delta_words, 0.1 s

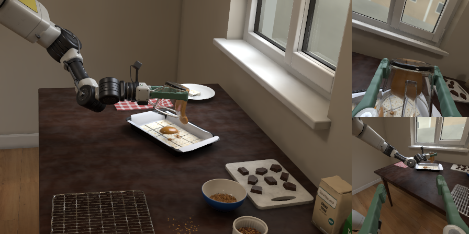R -557 502 1168, 56 17 81, 83 -11 -55, 124. L 56 610 1615, 98 3 20, 20 -15 -97, 105. Camera 794, 3 40 92, 100 -6 0

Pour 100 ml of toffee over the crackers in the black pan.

R left 1 L left 1 up 2 tipaway 18 cw 1 tipleft 4 close 9
